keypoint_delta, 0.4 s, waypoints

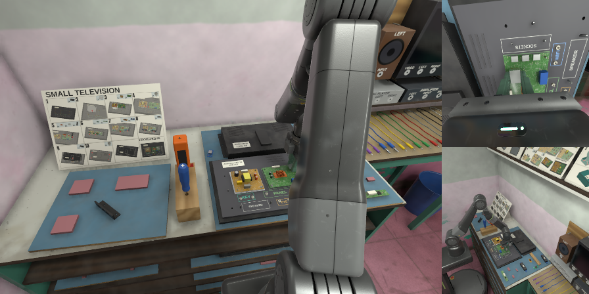R 266 581 563, 0 100 0, 16 0 -99, 21. Base. Camera 637, 0 66 75, 100 0 0

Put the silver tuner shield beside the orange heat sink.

R500506501503499478497499520 B500500500
